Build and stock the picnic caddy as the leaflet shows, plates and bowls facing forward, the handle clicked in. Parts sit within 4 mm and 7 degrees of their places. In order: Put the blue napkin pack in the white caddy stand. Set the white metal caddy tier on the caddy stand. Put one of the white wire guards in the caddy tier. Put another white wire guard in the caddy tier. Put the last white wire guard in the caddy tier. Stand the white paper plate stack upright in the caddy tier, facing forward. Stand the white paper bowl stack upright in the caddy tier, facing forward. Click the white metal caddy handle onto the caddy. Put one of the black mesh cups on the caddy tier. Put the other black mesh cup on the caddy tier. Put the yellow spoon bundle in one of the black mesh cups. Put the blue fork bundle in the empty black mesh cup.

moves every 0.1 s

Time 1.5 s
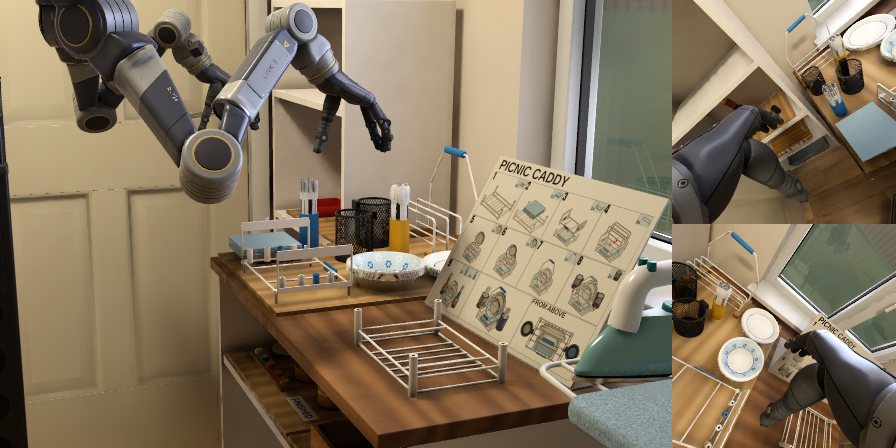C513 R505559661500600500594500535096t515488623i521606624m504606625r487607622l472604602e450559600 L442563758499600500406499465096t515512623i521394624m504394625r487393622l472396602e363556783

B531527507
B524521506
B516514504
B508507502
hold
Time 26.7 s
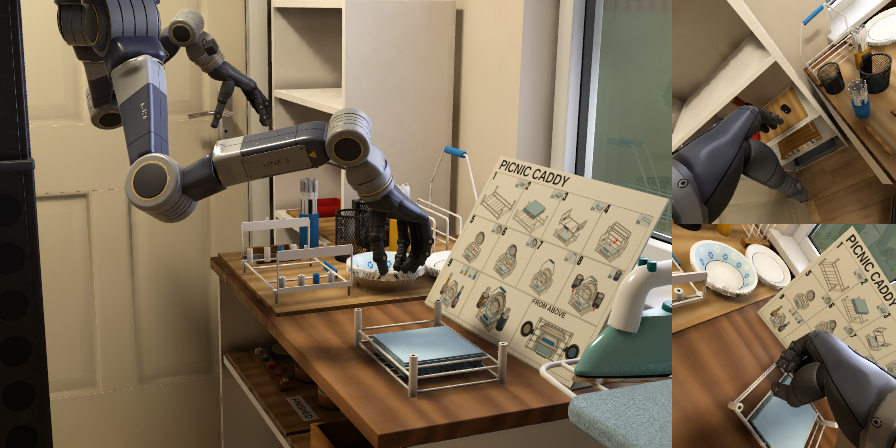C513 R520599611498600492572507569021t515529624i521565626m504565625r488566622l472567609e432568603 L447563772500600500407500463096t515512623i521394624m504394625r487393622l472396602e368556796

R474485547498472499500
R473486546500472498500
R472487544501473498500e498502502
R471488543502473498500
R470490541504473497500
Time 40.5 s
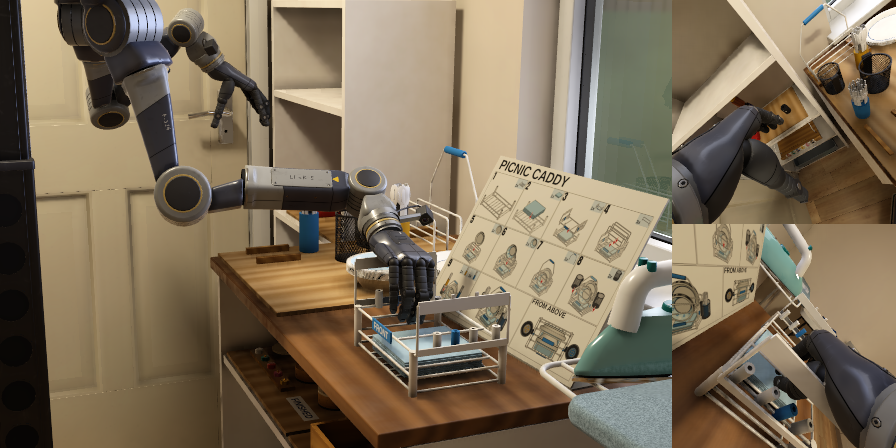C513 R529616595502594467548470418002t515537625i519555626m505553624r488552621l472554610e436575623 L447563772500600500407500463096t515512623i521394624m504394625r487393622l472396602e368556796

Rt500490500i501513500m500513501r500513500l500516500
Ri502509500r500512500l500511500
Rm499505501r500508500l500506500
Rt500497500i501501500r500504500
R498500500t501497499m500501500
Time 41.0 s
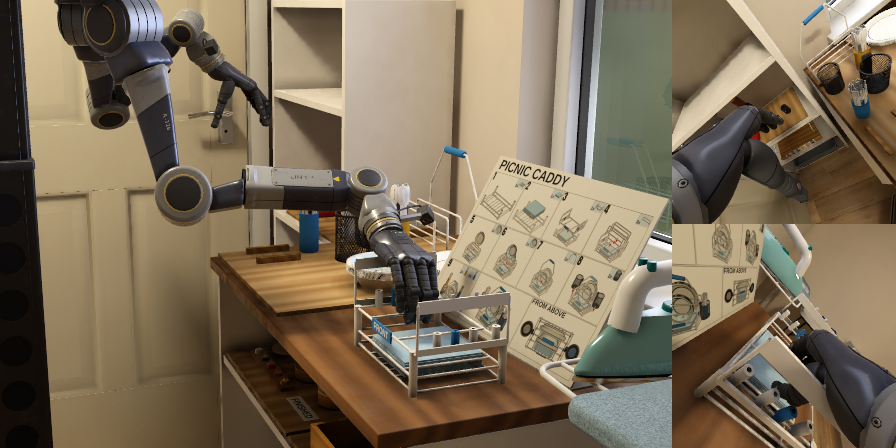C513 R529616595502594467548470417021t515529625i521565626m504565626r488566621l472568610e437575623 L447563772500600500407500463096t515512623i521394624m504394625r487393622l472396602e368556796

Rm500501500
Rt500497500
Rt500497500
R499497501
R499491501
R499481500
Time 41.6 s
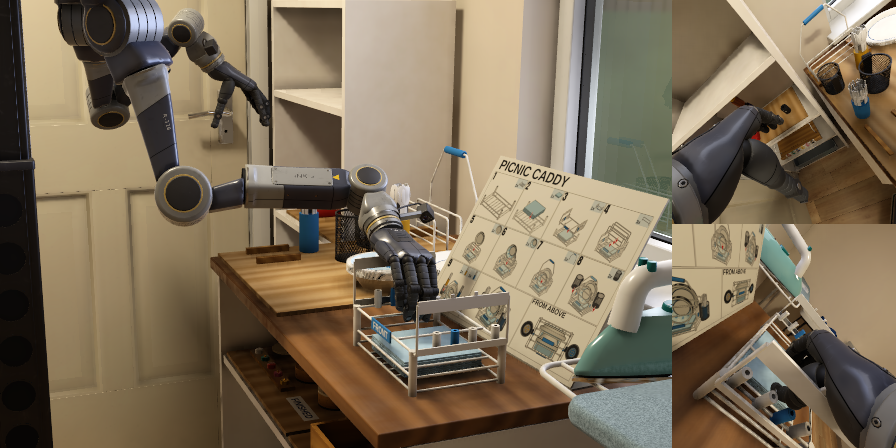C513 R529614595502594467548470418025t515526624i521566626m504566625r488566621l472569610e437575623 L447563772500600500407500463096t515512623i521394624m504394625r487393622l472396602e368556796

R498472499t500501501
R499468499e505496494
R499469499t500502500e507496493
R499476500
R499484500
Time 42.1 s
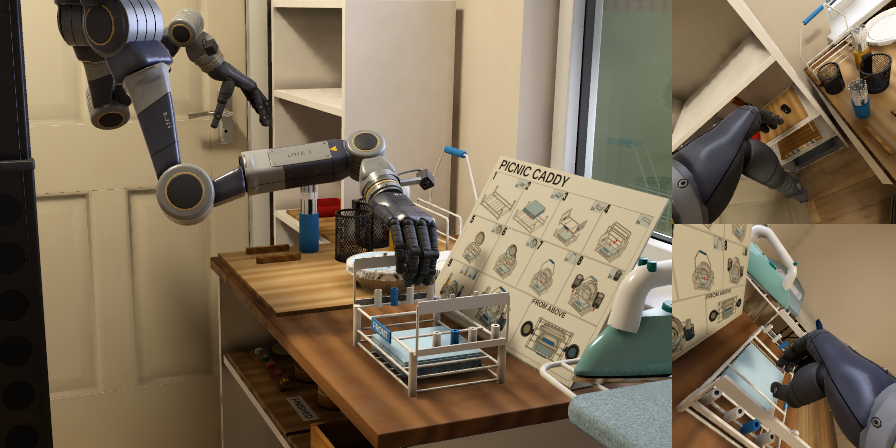C513 R529600595503594467548470418023t515528624i521566626m504566625r488566621l472569610e438574620 L447563772500600500407500463096t515512623i521394624m504394625r487393622l472396602e368556797

R499490500
hold
hold
hold
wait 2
R498499497500501500500 B500500502
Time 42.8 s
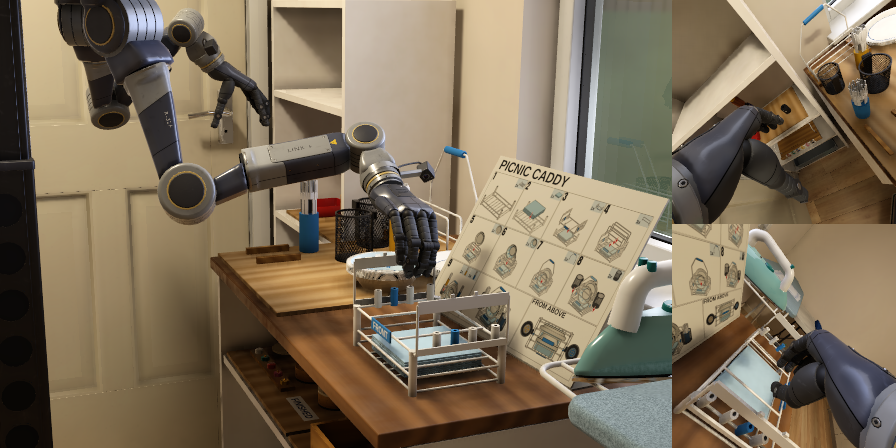C513 R529597595502594467548470418023t516528624i521566626m504566625r488566621l472569610e439573620 L447563772500600500407500463096t515512623i521394624m504394625r487393622l472396602e368556797

R497499494 B500500505
R495499490500502500500 B499500509
R492500487500503500500 B499499512
R490499485500503500500 B498499515
R490499483500503500500 B498499517
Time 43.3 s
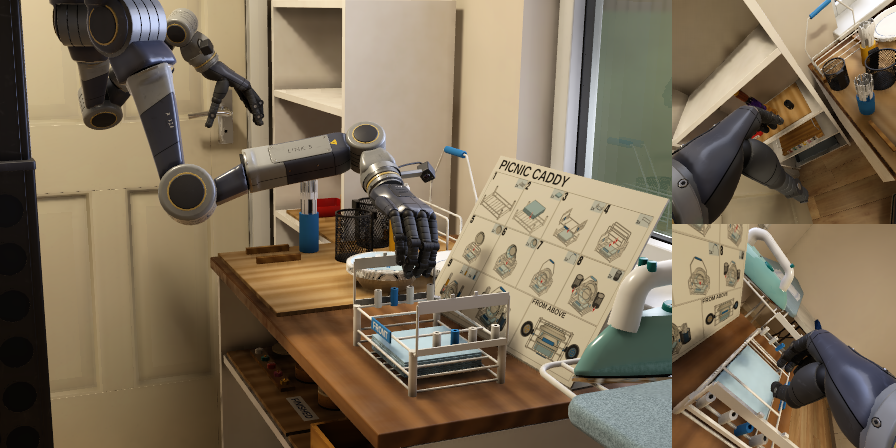C513 R529597595502594467548470417023t516528624i521566626m504566625r488566621l472569610e439574622 L443563775500600500409500459096t515512623i521394624m504394625r487393622l472396602e363556796

R489499480500504500500 B498499519
R488499479500504500500 B499499521
R488500478500504500500 B498499522
R488500478500505500500 B498499522
R487499478500505500500 B498499521
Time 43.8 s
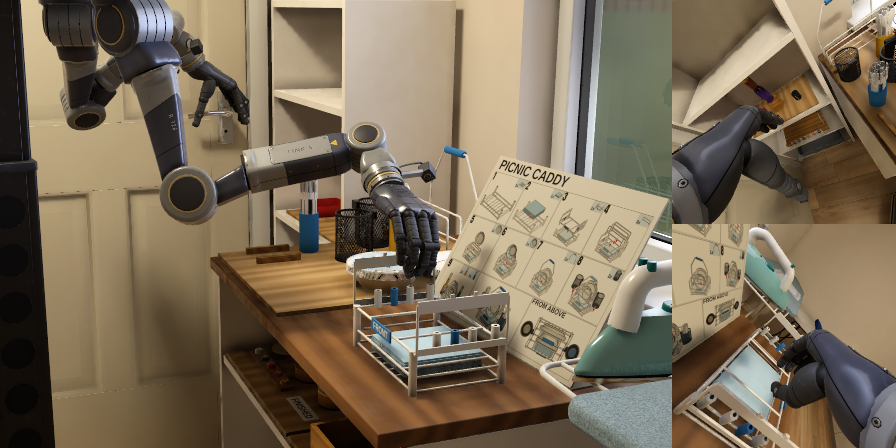C513 R529597595502594467547470417023t515528624i521566626m504566625r488566621l472569610e439575625 L435563779500600500412500452096t515512623i521394624m504394625r487393622l472396602e354556794

R488499479500504499500 B498500520
R489500481500503499500 B498500519
R490500483500503500500 B499499517
R492499486500503500500e497499495 B499499515
R494499488500503500500 B499499512
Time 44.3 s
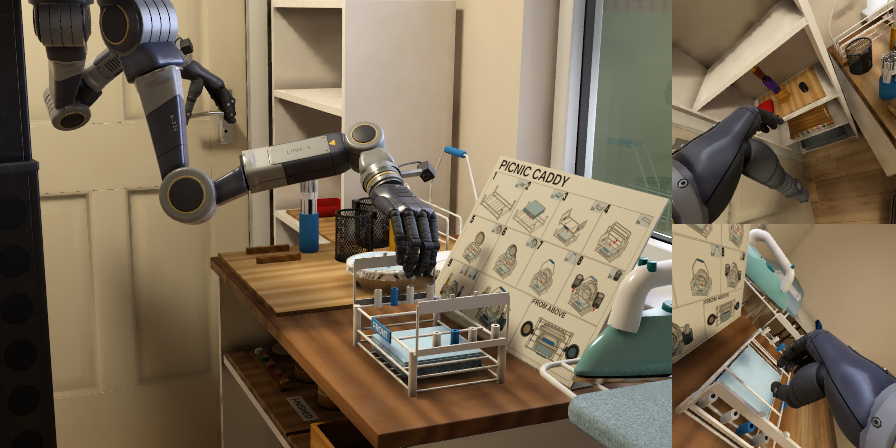C513 R530597595503594467548470417023t515528624i521566626m504566625r488566621l472569610e439576628 L428563782500600500416500446096t515512623i521394624m504394625r487393622l472396602e345556791

R495499491 B499500508
R497499495 B500500504
hold
hold
hold
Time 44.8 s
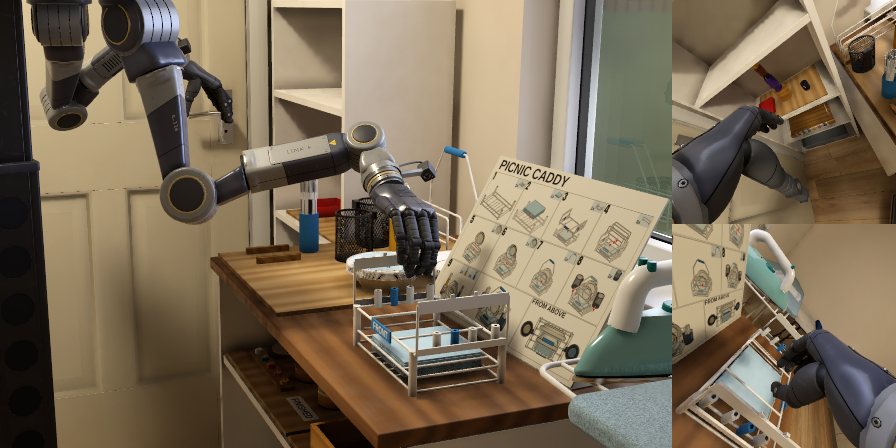C513 R530597595503594467548470417023t515528624i521566626m504566625r488566621l472569610e439576628 L426563783500600500416500445096t515512623i521394624m504394625r487393622l472396602e344556791

hold
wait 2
R499499500 L499502500
Re503505499 L499506500e500506500
Re504510498 L499510500e501511501
R499498500e505512497 L499512500e502514502
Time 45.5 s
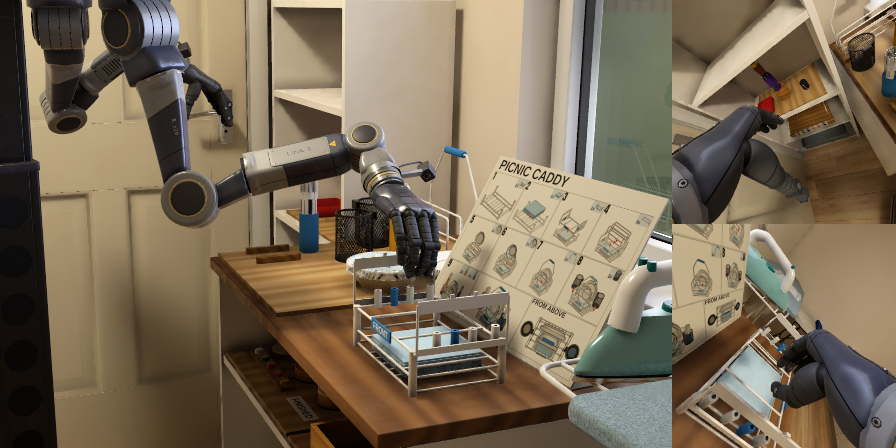C513 R530597595503594467548470418023t515528624i521566626m504566625r488566621l472569610e439578628 L426566783500600500416500446096t515512623i521394624m504394625r487393622l472396602e343559791

Re506513497 L499514500e501515501
Re507515497 L499517499e500517501
Re507516496 L499519499e500519501
Re508516496 L499519500e501520500
Re508516496 L499519500e501520500
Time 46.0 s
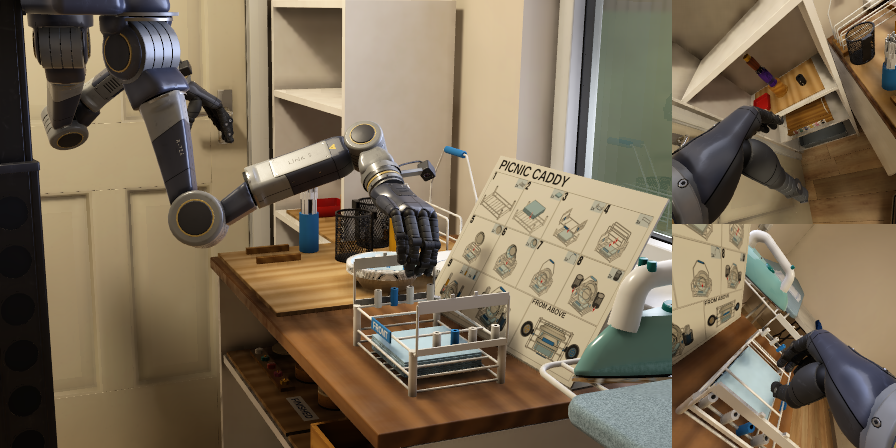C513 R530597595503594467548470417023t515528624i521566626m504566625r488566621l472569610e443586626 L427575783500600500416500446096t515512623i521394624m504394625r487393622l472396602e344568791

Re509515496 L499519500e501520501
R499500499e509514496 L499518499e500518501
Re508512496 L499516499e500516500
Re507510497 L499514500e500514500
R499500500e506508498 L499511500e500512500
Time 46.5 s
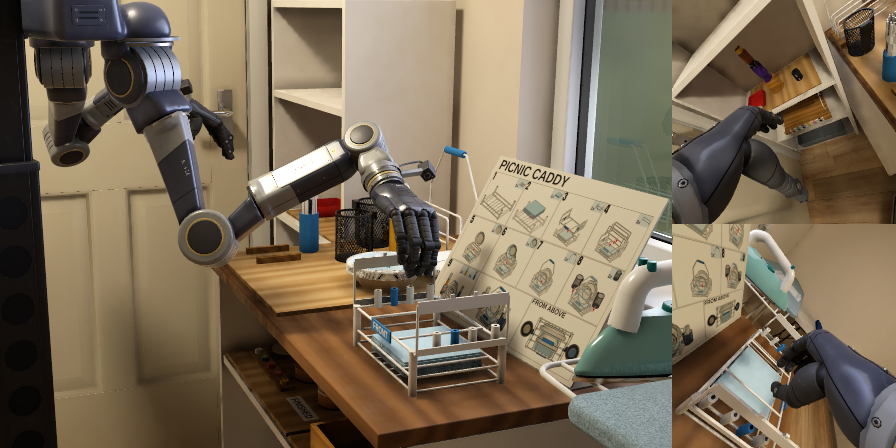C513 R530597595503594467548470417023t515528624i521566626m504566625r488566621l472569610e447594624 L427585783500600500416500446096t515512623i521394624m504394625r487393622l472396602e344578791

R499500500e504506498 L499508500e500508500
Le500504500
hold
hold
hold
hold
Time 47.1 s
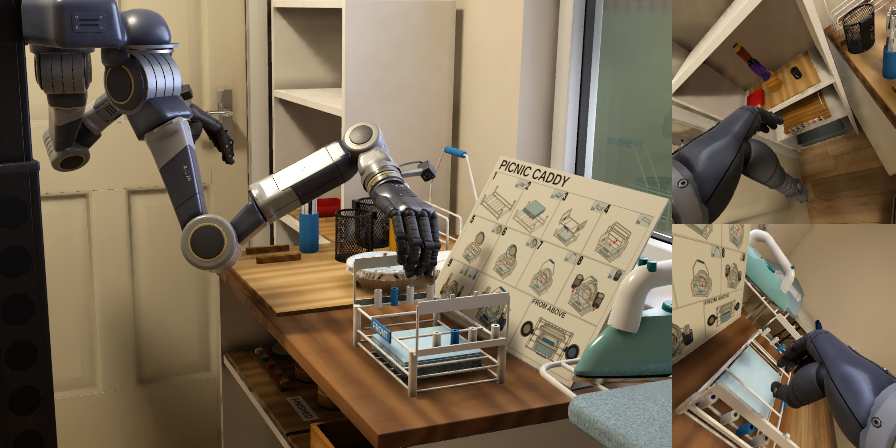C513 R530597595503594467548470418023t515528624i521566626m504566625r488566621l472569610e447595624 L427587783500600500416500446096t515512623i521394624m504394625r487393622l472396602e344580791

Rt499496501i501506501m500502500r500499500
Rt499484503i501519503m500513502r501488493l502494498
Rt499470501i502531501m501527502r502477476l505479488
Rt500467498i502531498m502534500r502476457l508470468
Rt501476496i502520496m502527498r502489458l505479459
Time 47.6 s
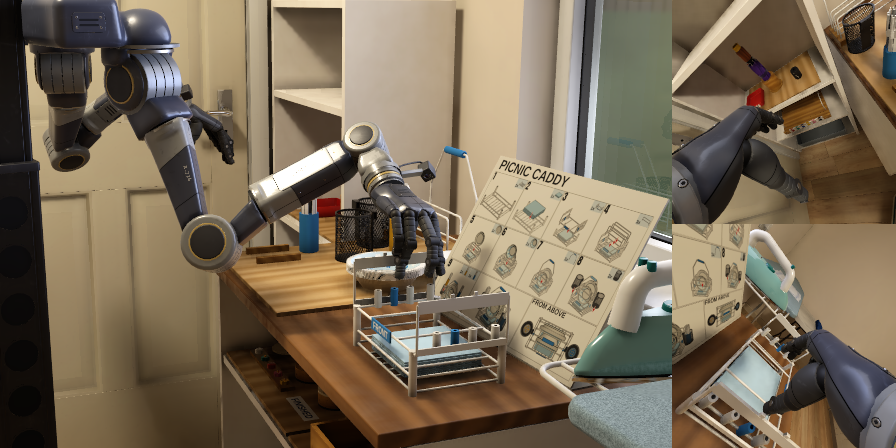C513 R530597595503594467548470417088t515496625i523600626m505597627r490540586l479540586e447595624 L427587783500600500416500446096t515512623i521394624m504394625r487393622l472396602e344580791

Rr501498472l502493465
Rr500500489l499501483
Rr500500496l500500496
Rl500500498
hold
Rr500500499
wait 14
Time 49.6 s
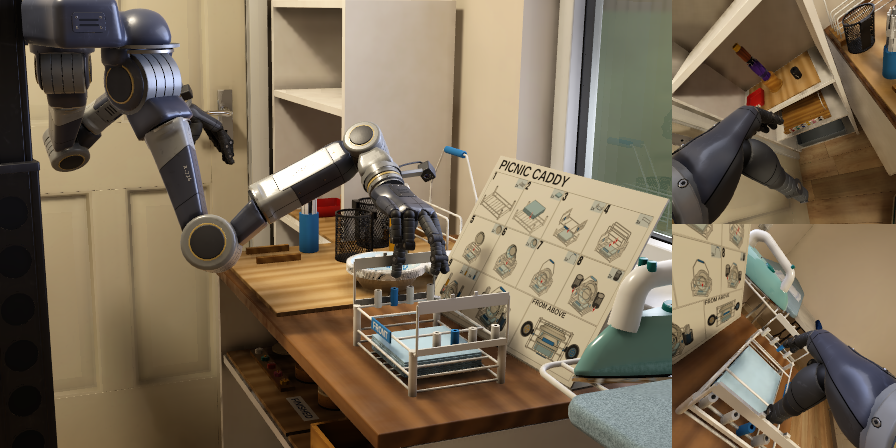C513 R530597595503594467548470417096t515488623i524605624m506606626r490540566l479538560e447595624 L427587783500600500416500446096t515512623i521394624m504394625r487393622l472396602e344580791

R499490501t500508502i500497501m500497500
R499479503500498500500t500517502i500488501m500488500
R499468513501491500500t500515501
R499463525501484500500t500511500i500489500m500489500
R499468536501478499500t499509499i500490499m500489499
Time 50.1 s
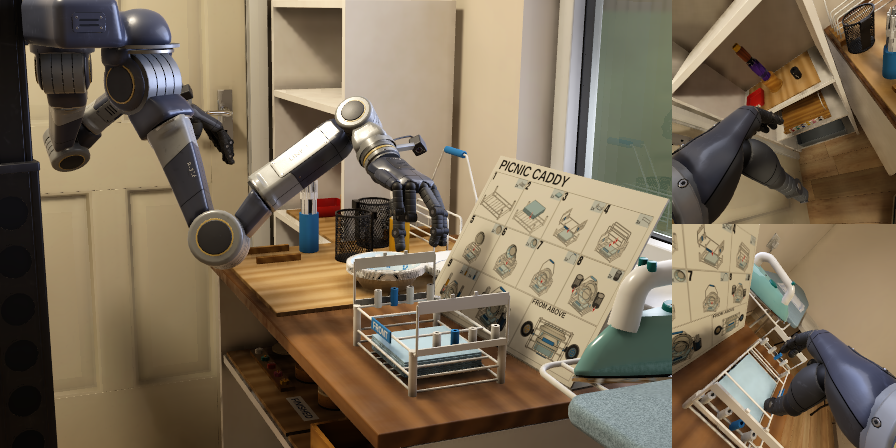C513 R530585601507595468558470424073t516505625i524592626m506594626r490540566l479538560e451593622 L427587783500600500416500446096t515512623i521394624m504394625r487393622l472396602e344580791

R497478542502474499500t499505500i500490500m500489500e499501499
R496485544502472500500t500504500i500501500m500499500
R495489544502473500500t501510500i500498501m500498500r500500498l500501498
R495492546502473501500t500501500i500498500r499500500l500501500 L499500499
R496494546502472501500t500505499i500493499m500494499r500500499l500501499
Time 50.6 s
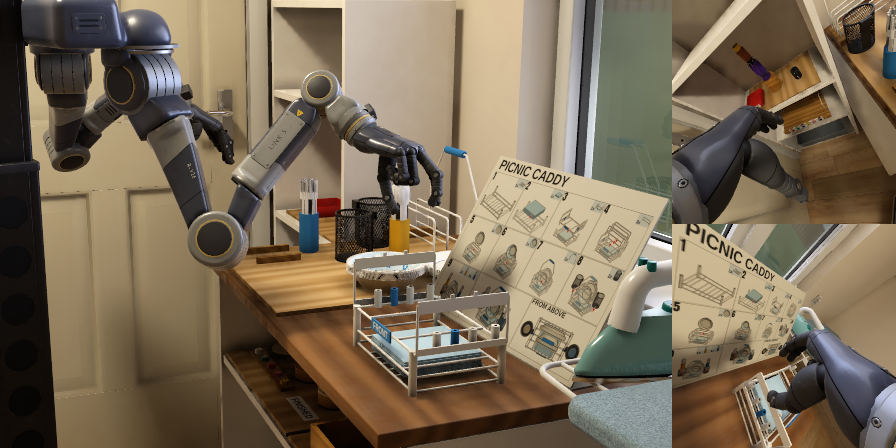C513 R530577623520595477585472456056t515515625i524586626m506586625r490540565l479539559e450594623 L427587783500600500416500446096t515512623i521394624m504394625r487393622l472396602e344580791

R496495546503472501500t500496500i500500499m500497500r500500501l500500501
R496496546503473501500t500497500i500500499e501499500
R498497545502473501500i500501500e504497499
R498498545502472501500e506497500
R499499546502472502500e508496501
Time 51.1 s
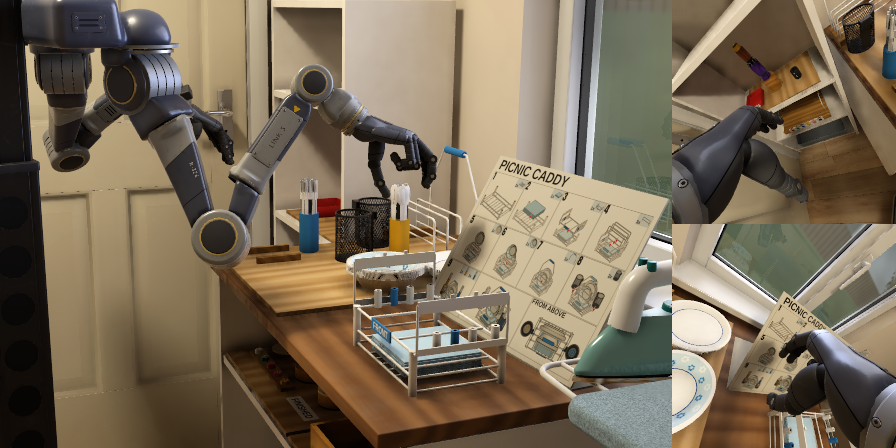C513 R529575652526596494596475510056t515512624i524583625m506582625r490540566l478539560e452593624 L426587783500600500416500446096t515512623i521394624m504394625r487393622l472396602e344580791

R500500546502473502500e510494502
R500500546502473502500e512493502
R500500545502473502500
R501501546501473502500
R502502546501472502500
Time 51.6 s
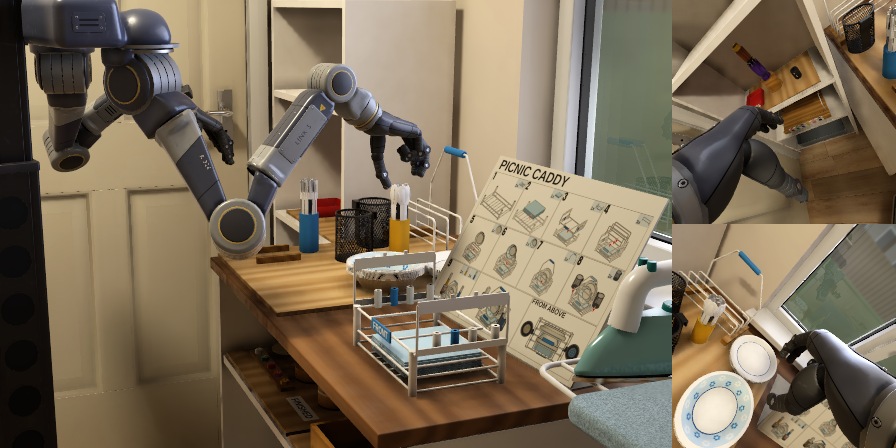C513 R530576678521597509580478556056t515511624i524583625m506582625r490540566l478539560e459589625 L427587783500600500416500446096t515512623i521394624m504394625r487393622l472396602e344580791

R502502546500472502500
R502502546500473502500
R502503547500473502500
R502503547500473502500
R502504548500474502500
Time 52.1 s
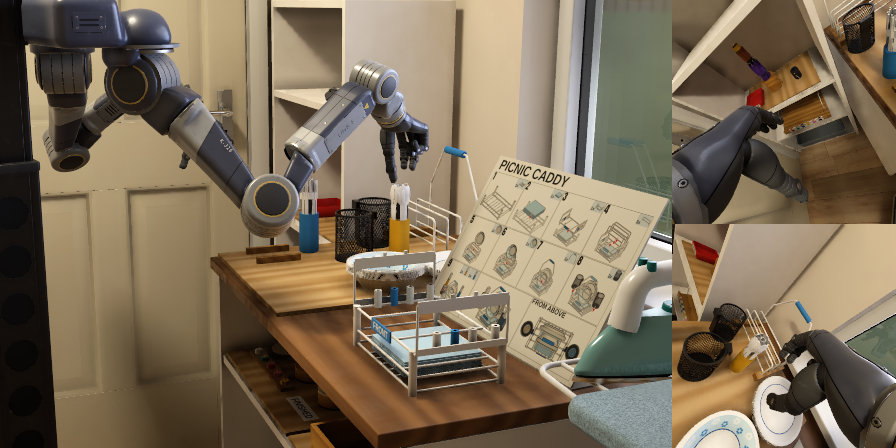C513 R532577704510598516542481589056t515511624i524583625m506582625r490540566l478539560e472580633 L427587783500600500416500446096t515512623i521394624m504394625r487393622l472396602e344580791

R503505549500475502500
R502508546499482501500
R501509539500490500500
R500511524500496500500
R500511509
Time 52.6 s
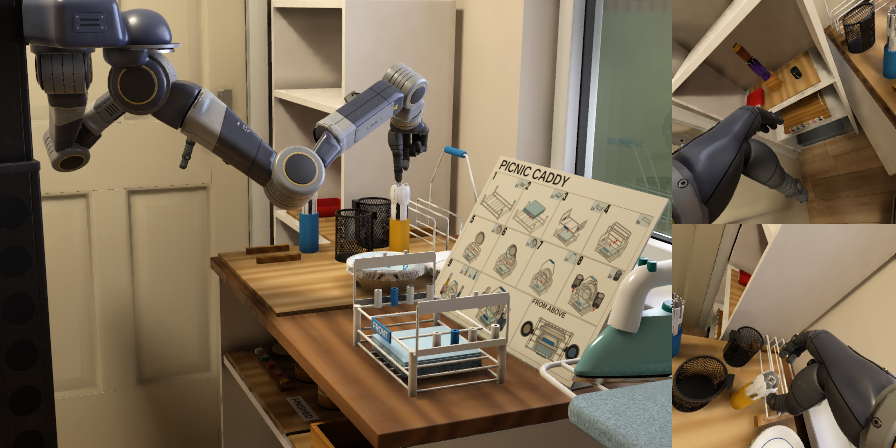C513 R533582726502599517515483597056t515511624i524583625m506582625r490540566l478539560e480571646 L427587783500600500416500446096t515512623i521394624m504394625r487393622l472396602e344580791

R500507501
R499502498501500499500
R499500498
R499500499500500500500
hold
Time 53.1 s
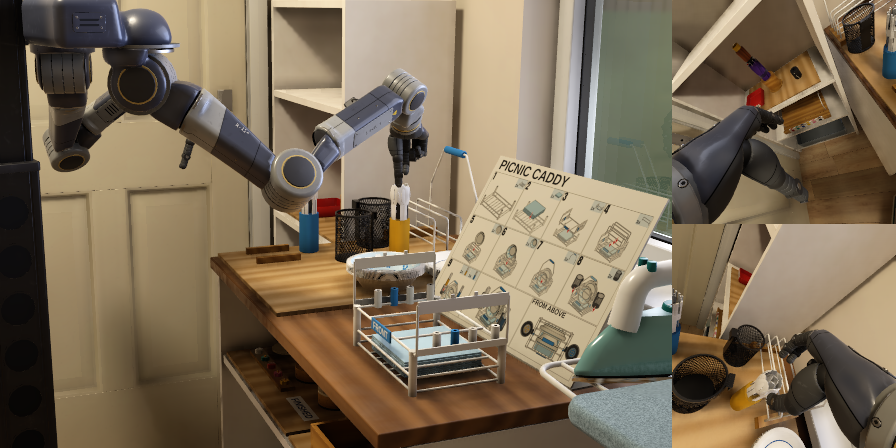C513 R533584726503598517515483597056t515511624i524583625m506582625r490540566l478539560e479573646 L426587783500600500416500446096t515512623i521394624m504394625r487393622l472396602e344580791

R499500500
R500506499e500500497
R500513499
R500517498
R500517499
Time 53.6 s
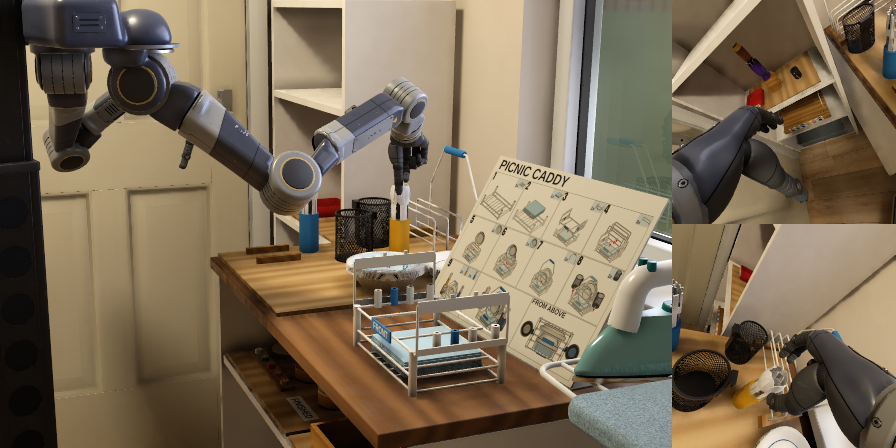C513 R533589726502599517515483597056t515511624i524583625m506582625r490540566l478539560e478574645 L427587783500600500416500446096t515512623i521394624m504394625r487393622l472396602e344580791

R500515499
R499512499
R499506499
hold
hold
Rt500504500i500496500m500496500
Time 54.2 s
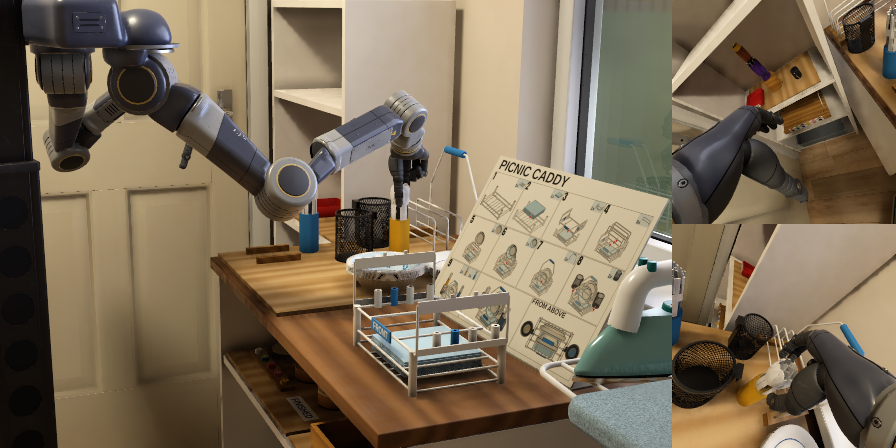C513 R534595726503599517515483597056t515511624i524583625m506582625r490540566l478539560e477576645 L426587783500600500416500446096t515512623i521394624m504394625r487393622l472396602e344580791

Rt500512500i500488500m500488500
Rt500512500i500488500m500488500
Rt500511500i500488500m500488500
Rt500499500i500501500m501500500
Rt500505499i499499500m500499499l501500499
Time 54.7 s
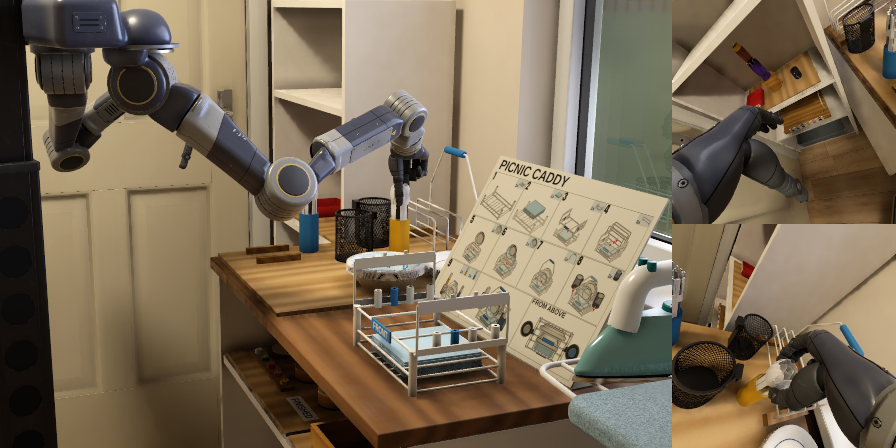C513 R534594726503598517515483597038t515519625i524572626m506572626r490540566l478539560e477576645 L426587783500600500416500446096t515512623i521394624m504394625r487393622l472396602e344580791

Rt501512497i499497499m500497498r500500497l501500497
Rt501515497i499494499m500494498
Rt501513497i499493498m500493498r500500497l501500497
Rt501514497i499491498m500491498r500500497l501500498
R499498500l501500498
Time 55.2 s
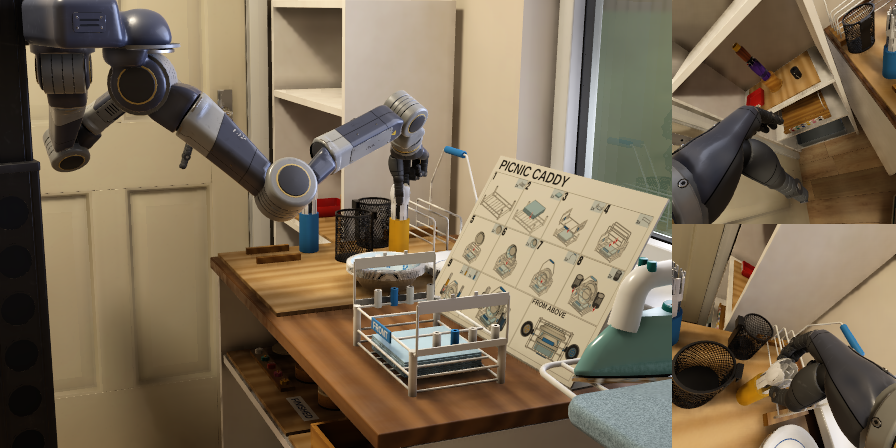C513 R534594726503599517515483597035t515521624i524572625m506571625r490540562l479539555e477576645 L427587783500600500416500446096t515512623i521394624m504394625r487393622l472396602e344580791

R499492499i499492499m500492498r500500497l500500498
R498485497499500500500
R496476487497500500500r500501497l500500498
R493470476495500501500
R489469467493500501500
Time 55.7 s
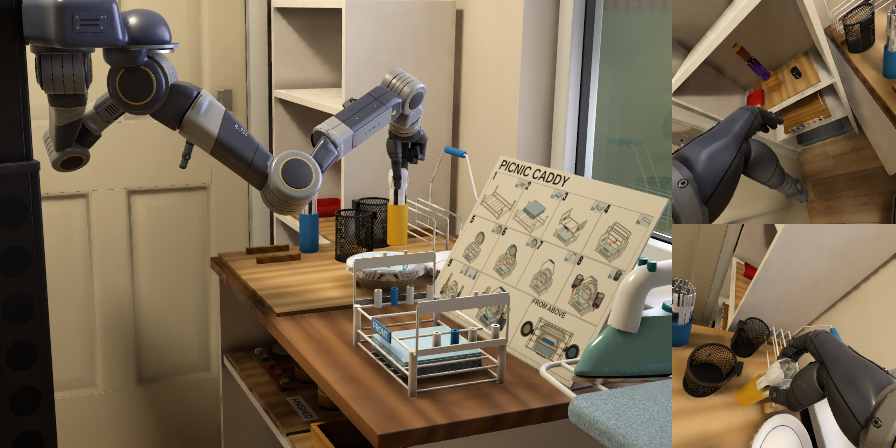C513 R531584719502599512515488598035t515521624i524571625m506571625r490541558l479539553e479573643 L427587783500600500416500446096t515512623i521394624m504394625r487393622l472396602e344580791

R483471464493500501500r499501498l500501499
R474476465495500501500e499498479
R466481468e493506478
R458492476501500501500r500502499l500501499e484518481
R452502484504500500500e475527486
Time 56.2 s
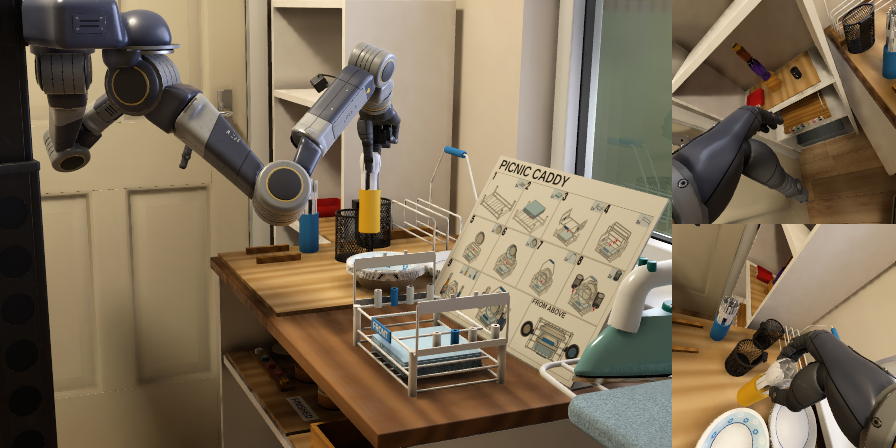C513 R517574704501600507516493598035t515521624i524571625m506571625r490542556l478541552e476575632 L427587783500600500416500446096t515512623i521394624m504394625r487393622l472396602e344580791

R453514491506500500500e466535490
R458522496507499500500e459537494
R470526499506499500500e462531498
R483527500
R493522500
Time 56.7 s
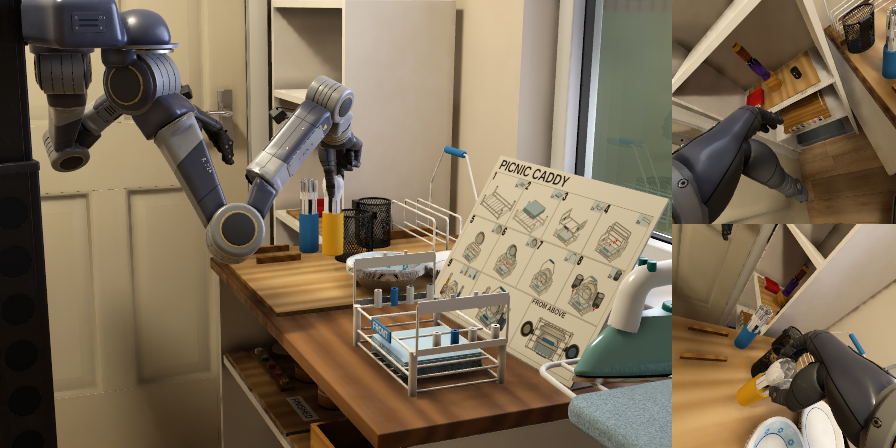C513 R498587702502599517515483597035t515521624i524571625m506571625r490543556l478541551e456592630 L426587783500600500416500446096t515512623i521394624m504394625r487393622l472396602e344580791

R498514500
hold
R499501499
hold
hold
R499504500
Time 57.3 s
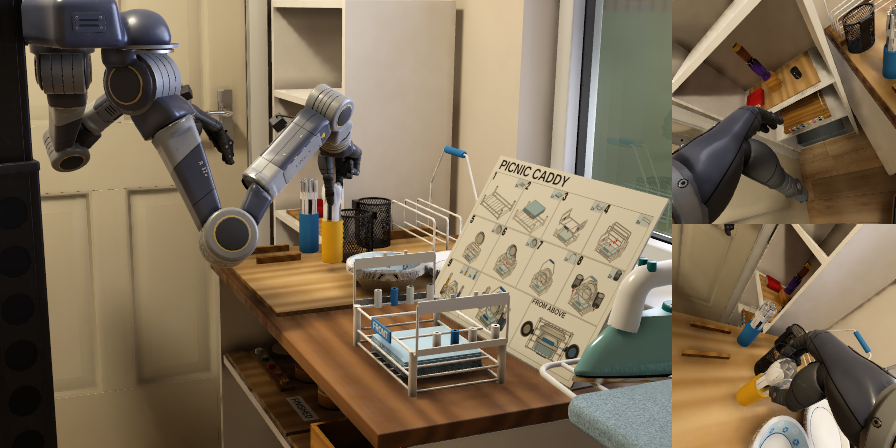C513 R498590702502599516515483597035t515521624i524571625m506571625r490543556l478541551e453594630 L426587783500600500416500446096t515512623i521394624m504394625r487393622l472396602e344580791

R500509500501500500500
R500511499
R500510498
hold
R499501499
